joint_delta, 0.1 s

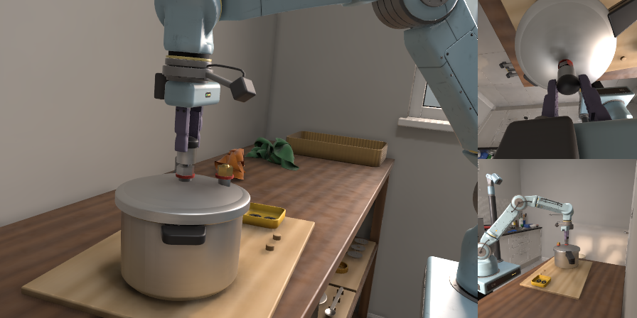R joints -34 34 2 71 -27 88 4, 538 335 224, 1 1 -100, 10 -99 0, 30. Torso joints 486. Camera 220 852 335, 40 -89 -21, -90 -42 8

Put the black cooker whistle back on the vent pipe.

R500500501509504489505470
